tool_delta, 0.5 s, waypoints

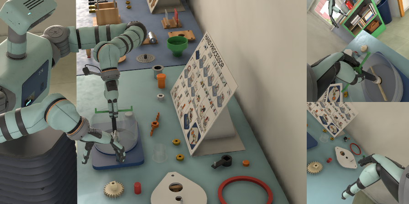R -170 853 1033, 0 100 0, 99 0 12, 81, tips 13 -10 103, 18 89 104, 3 89 105. L -176 943 1384, -1 100 -1, -26 1 97, 12, tips 13 -27 103, 19 -51 104, 5 -52 104. Base. Camera 1082, -2 55 84, 100 4 0

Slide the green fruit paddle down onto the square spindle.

R500500499t500500500 L500501504499501497488t501494498i500502499m499504499 B500500500
